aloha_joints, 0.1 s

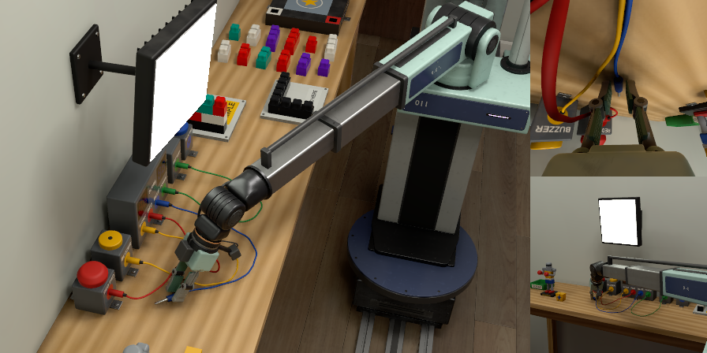R joints 30 84 212 197 -10 -56 20, 872 -520 804, 34 -36 -87, 73 68 0, 22. Torso joints 598. Base. Camera 1978 -109 2120, -75 -15 -64, -24 97 4
[0.531, 1.471, 0.212, 0.197, -0.171, -0.981, 0.349, 0.23, 0.598, 0.000, 0.000, 0.000]

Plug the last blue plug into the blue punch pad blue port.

[0.531, 1.471, 0.212, 0.197, -0.171, -0.980, 0.349, 0.00, 0.598, 0.000, 0.000, 0.000]
